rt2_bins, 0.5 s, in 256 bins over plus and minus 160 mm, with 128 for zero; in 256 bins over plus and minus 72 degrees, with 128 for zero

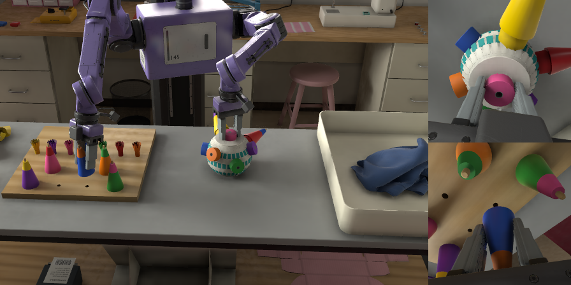R 589 -439 104, 19 -18 -96, 83 56 6, 39. L 601 -2 132, 1 0 -100, -10 100 0, 40. Base. Camera 1866 -440 940, -81 25 -53, 29 96 0

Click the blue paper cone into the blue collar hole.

0 116 157 171 159 132 111 156 128 128 128 128 128 128 167 128 128 128
